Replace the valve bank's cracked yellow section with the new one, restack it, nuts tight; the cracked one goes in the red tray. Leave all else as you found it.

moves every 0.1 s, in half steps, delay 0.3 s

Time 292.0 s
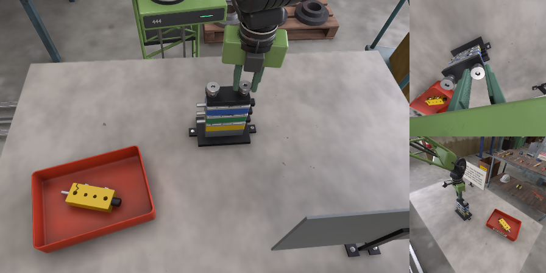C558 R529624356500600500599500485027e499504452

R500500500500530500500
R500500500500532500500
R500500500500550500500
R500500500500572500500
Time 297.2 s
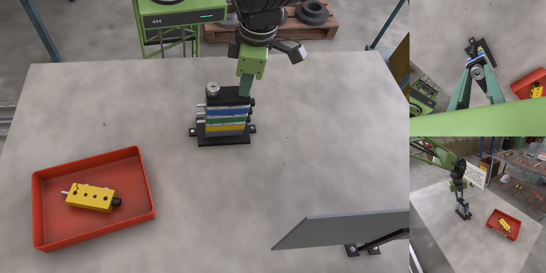C558 R529624356500600500483500401027e499504452

R500500500500518500500
R500500500500534500500
R498500499500548500500
R498500499500546500500
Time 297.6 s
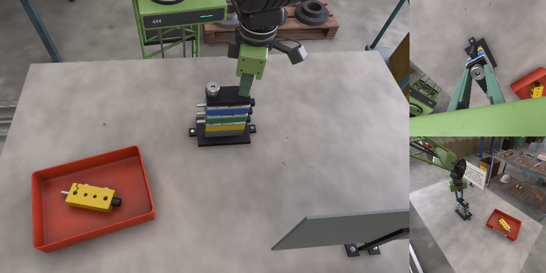C558 R529624356500600500481500402027e499504452

R500500500500534500500
R500500500500526500500
R500500500500524500500
R500500500500524500500
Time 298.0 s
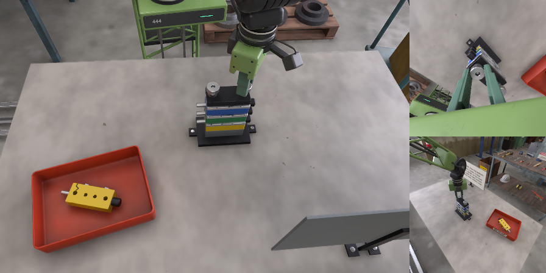C558 R529624356500600500455500411027e499504452

R500500500500524500500
R500500500500522500500
R500500500500522500500
R500500500500522500500
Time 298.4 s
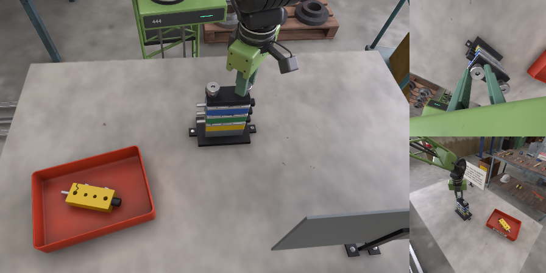C558 R529624356500600500443500418027e499504452

R500500500500520500500
R500500500500520500500
R500500500500520500500
R500500500500516500500
